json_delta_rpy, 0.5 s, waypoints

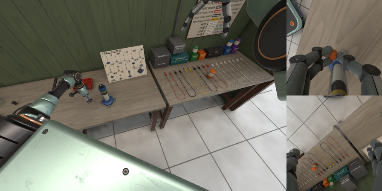R 624 -20 670, 0 0 -100, 0 100 0, 126, tips 0 -75 146, 12 74 147, -12 74 147. L 405 580 169, -2 -4 -100, 48 87 -5, 6, tips 0 12 145, 12 -11 146, -12 -10 146. Base. Camera 123 30 865, 54 21 -81, 37 -93 0

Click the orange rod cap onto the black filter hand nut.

{"right": {"position": {"x": -0.5, "y": 0.4, "z": 0.7}}, "left": {"position": {"x": 89.6, "y": -31.2, "z": 90.9}, "rotation": {"roll": -0.1, "pitch": 0.0, "yaw": 0.0}, "grip": 0.00, "thumb": {"thumb_x": 0.0, "thumb_y": -7.3, "thumb_z": -2.8}, "index": {"index_x": 0.0, "index_y": 5.4, "index_z": -2.2}, "middle": {"middle_x": 0.0, "middle_y": 4.1, "middle_z": -1.9}}, "base": {"forward": 0.1, "left": 0.2, "turn_left": 0.0}}
